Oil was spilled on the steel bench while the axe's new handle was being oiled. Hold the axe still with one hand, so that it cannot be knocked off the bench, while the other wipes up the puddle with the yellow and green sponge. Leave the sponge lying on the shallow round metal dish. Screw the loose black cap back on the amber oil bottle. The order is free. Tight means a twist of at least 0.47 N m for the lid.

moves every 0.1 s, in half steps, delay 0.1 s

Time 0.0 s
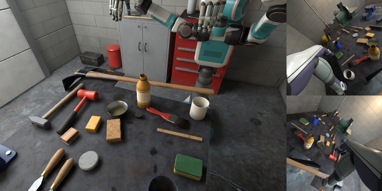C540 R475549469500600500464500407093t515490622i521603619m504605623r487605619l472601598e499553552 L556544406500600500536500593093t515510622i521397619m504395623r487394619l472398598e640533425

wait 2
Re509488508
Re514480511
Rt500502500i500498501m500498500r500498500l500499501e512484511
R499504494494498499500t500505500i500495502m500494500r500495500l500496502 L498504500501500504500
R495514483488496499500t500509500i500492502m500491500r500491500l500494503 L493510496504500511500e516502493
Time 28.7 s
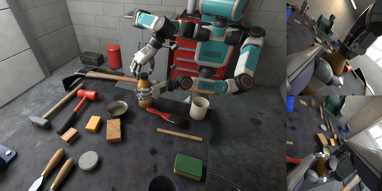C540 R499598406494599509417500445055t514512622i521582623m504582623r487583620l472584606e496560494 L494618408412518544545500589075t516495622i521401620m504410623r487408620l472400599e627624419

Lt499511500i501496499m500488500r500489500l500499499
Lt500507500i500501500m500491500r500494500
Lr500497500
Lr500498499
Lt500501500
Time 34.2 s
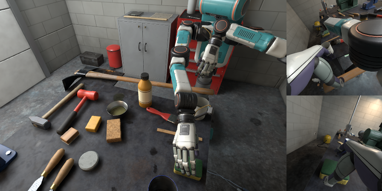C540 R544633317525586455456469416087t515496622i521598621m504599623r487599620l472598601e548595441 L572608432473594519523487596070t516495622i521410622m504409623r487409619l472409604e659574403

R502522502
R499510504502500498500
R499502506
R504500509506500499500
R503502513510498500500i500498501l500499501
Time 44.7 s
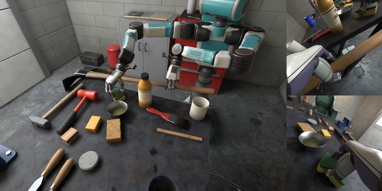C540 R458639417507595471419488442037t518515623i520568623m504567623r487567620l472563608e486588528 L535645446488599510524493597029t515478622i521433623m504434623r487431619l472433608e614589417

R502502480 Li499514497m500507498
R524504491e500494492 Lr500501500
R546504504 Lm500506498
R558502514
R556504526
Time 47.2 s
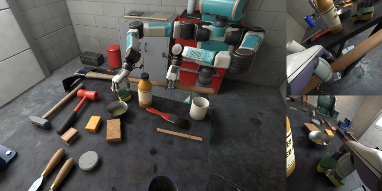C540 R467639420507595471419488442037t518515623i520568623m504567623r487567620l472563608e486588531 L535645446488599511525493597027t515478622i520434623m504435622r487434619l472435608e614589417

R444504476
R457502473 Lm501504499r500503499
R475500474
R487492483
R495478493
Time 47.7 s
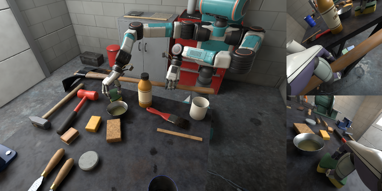C540 R455639414507595471419488442037t518515623i520568623m504567623r487567620l472563608e486587524 L535646446488599511525493597028t515478622i520434623m504435623r487435619l472435608e614589417

R498456498
R502438498
R508432483500494500500
R515440466500486500500
R524460446500476500500
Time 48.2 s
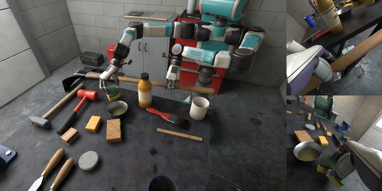C540 R455625411508595471421488440037t517515623i520567623m504567623r487567620l472563608e486584520 L535645446488599511525493597027t515478622i520434623m505435623r487435619l472435608e614589417

R526478434500470502500e505486446
R525488438500468502500
R523492448500468500500
R519496457498468500500
R519496459498468500500
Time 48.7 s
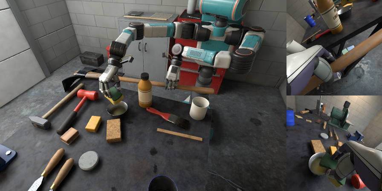C540 R462621395516596475442488420037t517515623i520567623m504567623r487567620l472563608e488582506 L535646446488599511525493597027t515478622i520434623m505435623r487435619l472435608e614589417

R518496463500470500500
R517498467500472502500 Ll502503500
R513498476500478502500
R507498485500488500500
hold
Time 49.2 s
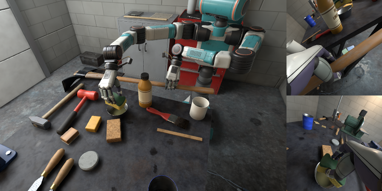C540 R466620387521595479462488408037t517515623i520567623m504567623r487567620l472563608e490584497 L535646446488599511525493597027t515478622i520434623m505435623r487435619l472435608e614589417

R502498500500498500500
hold
hold
R502510502 Lt501482495i500510498m500503499r500502500l500501500
R502522502 Lt500494499i500503500m500501500r500501500
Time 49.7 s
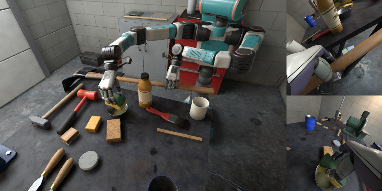C540 R467620386522595479464488407037t517515623i520567623m504567623r487567620l472563608e491584496 L535646446488599511525493597028t515478622i520434623m505435623r487435619l472435608e614589417

R502526502 Lt500501500i500499500m500499500r500499500l500499500
R504524503
R504522503 Li500499500m500499500r500499500l501499500
R500516500 Lt500500499m500499500r500499500l500498500
R500508500 Lt500502500i500497500m500497500r500497500l501496500
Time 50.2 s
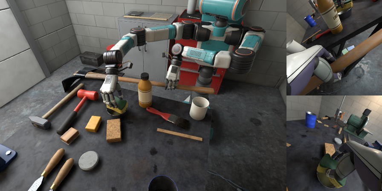C540 R467627387522595479464488407037t517515623i520567623m504567623r487567620l472563608e490587497 L535645446488599511524493597032t515480623i520432623m505434623r487434619l472434608e614589417

Lt500505499i500489499m500491500r500491500l501495500
Lt501508499i500488499m500488500r500488500l501490499
Lt500509500i500488499m500487500r500487500l500486498
Lt500509500i501490500m500488500r500488500l500488498
Lt500508500i501492500m500490500r500489500l499488497
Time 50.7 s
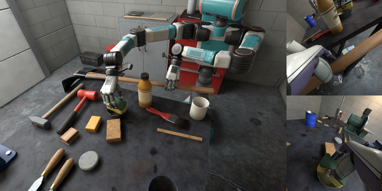C540 R467628387522595479464488407037t517515623i520567623m504567623r487567620l472563608e490587497 L535645446488599511524493597051t515487622i520420623m505422623r487422620l473423607e614589417

Lt500504500
Rt498508499i501499500m500499499l501500500 Lt500501500
Rt497500500i501508501m500508501r500508501l500508500
Rt497489500i501522500m500521501r500522501l499525497 Lt500499500
Rt498483499i500527498m500526500r501528499l499530494
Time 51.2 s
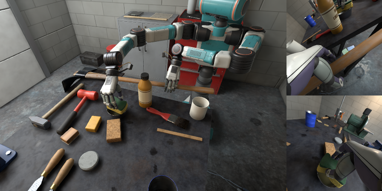C540 R467628387522595479464488407044t517513623i521572623m504572624r487571621l472567608e490587497 L535645446488599511524493597066t515493622i521412623m504412623r487411620l472411604e614589417

Rt498485498i500523497m500524498r501524498l501523494
Ri500512498m500514498r501513498l502511496
Rt500497499i500503499m500505499l501505497
hold
Rt500501500
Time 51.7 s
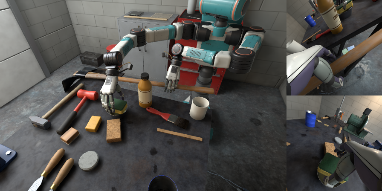C540 R467628387522595479464488407087t515496622i521598621m504598623r488599619l473595602e490587497 L535645446488599511524493597065t515493622i521412623m504412623r487411620l472411604e614589417

Rr500499500
hold
hold
R500498500
hold
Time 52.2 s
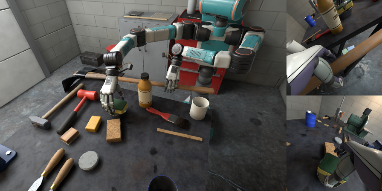C540 R467628387522595479464488407085t515498622i521597621m504598623r488598619l472597601e490587497 L535645446488599511524493597065t515493622i521412623m504412623r487411620l472411604e614589417

L500496500
L502484498
L505468497
L507452495
L509442494
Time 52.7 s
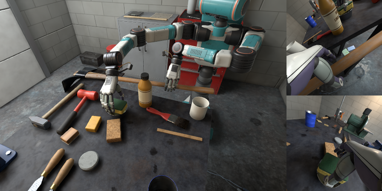C540 R467628387522595479464488407085t515498622i521597621m504598623r488598619l472597601e490587497 L535642445488599511524493597065t515493622i521412623m504412623r487411620l472411604e615587417

L514438493
R502494500t500501500i500499500m500499500l500499500 L516434491e515448495
R502484500t500497500i500502499m500502500r499503500l500502499e500488500 L520428490e521422498
R500472502l500502499e500482500 L522430490e528410502
R501458504i500503500 L520446494e523428505
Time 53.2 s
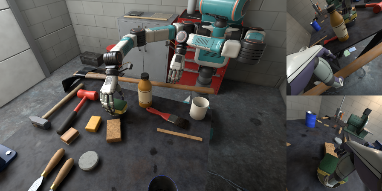C540 R467625386522595479464488407086t515497622i521597620m504599623r488599619l472597601e490585497 L540623442488599510524493597065t515493622i521412623m504412623r487411620l472411604e621568415

R503452505 L513468497e516464501
R503436507 L505486497e506486501
R504426511 Le500496502
R505424513
R505430513
